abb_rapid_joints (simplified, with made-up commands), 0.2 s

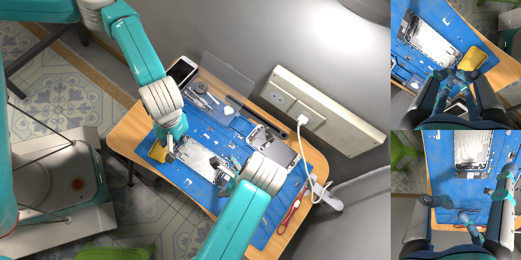R joints 104 59 -77 76 94 -85 48, 640 -271 80, 0 0 -100, 99 -14 0, 16, tips 0 -15 111, 93 0 111, 0 14 111, -95 0 110. L joints 111 16 -70 74 -100 90 -67, 526 -89 93, 9 -6 -99, -85 -53 -4, 3, tips 0 8 123, 8 0 123, 0 -8 123, -10 0 123. Torso joints 44. Base. Camera 474 -329 785, 15 33 -93, 95 -30 5
T_ROB_R: MoveAbsJ [104.2,59.2,-77.2,76.2,94.1,-84.7,48.2], v10, fine, tool0;
T_ROB_R: g_MoveTo 15.6;
T_ROB_R: Set_thumb [0.0,-14.6,111.3];
T_ROB_R: Set_index [93.0,0.0,111.4];
T_ROB_R: Set_middle [0.0,14.5,110.8];
T_ROB_R: Set_ring [-95.1,0.0,109.6];
T_ROB_L: MoveAbsJ [111.3,15.6,-69.5,74.3,-99.8,89.6,-66.7], v10, fine, tool0;
T_ROB_L: g_MoveTo 3.2;
T_ROB_L: Set_thumb [0.0,8.3,122.6];
T_ROB_L: Set_index [8.3,0.0,122.9];
T_ROB_L: Set_middle [0.0,-8.3,123.1];
T_ROB_L: Set_ring [-9.5,0.0,123.5];
Set_torso [43.7];
Set_base [0.0,0.0,0.0];

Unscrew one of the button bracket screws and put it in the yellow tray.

T_ROB_R: g_MoveTo 15.8;
T_ROB_R: Set_index [96.1,0.0,107.7];
T_ROB_R: Set_middle [0.0,14.7,111.0];
T_ROB_R: Set_ring [-96.5,0.0,108.3];
T_ROB_L: MoveAbsJ [110.5,15.0,-68.2,73.8,-100.7,90.8,-36.9], v30, fine, tool0;
T_ROB_L: g_MoveTo 0.0;
T_ROB_L: Set_thumb [0.0,-1.9,117.1];
T_ROB_L: Set_index [-8.6,2.0,113.0];
T_ROB_L: Set_middle [-1.0,8.7,113.1];
T_ROB_L: Set_ring [8.3,2.0,113.4];
